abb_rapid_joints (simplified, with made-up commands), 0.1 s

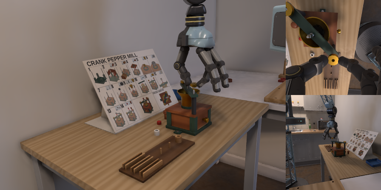R joints 1 46 43 123 -58 34 -143, 507 303 1017, 1 1 -100, -68 -74 -1, 21, tips 0 -24 175, 30 94 176, 0 21 177, -30 94 176. Torso joints 692. Base. Camera -302 478 1212, 96 0 -28, -2 -100 -6
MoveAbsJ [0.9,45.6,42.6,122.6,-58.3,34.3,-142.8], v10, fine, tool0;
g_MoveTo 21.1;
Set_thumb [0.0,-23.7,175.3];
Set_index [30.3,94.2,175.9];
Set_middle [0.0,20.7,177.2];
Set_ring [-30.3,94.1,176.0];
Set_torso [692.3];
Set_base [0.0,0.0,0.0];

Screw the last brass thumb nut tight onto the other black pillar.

MoveAbsJ [0.8,45.9,42.3,122.6,-59.2,33.9,-143.4], v20, fine, tool0;
g_MoveTo 6.6;
Set_thumb [0.0,-15.9,172.7];
Set_index [30.3,94.2,175.8];
Set_middle [0.0,9.0,173.4];
Set_ring [-30.3,94.2,175.9];
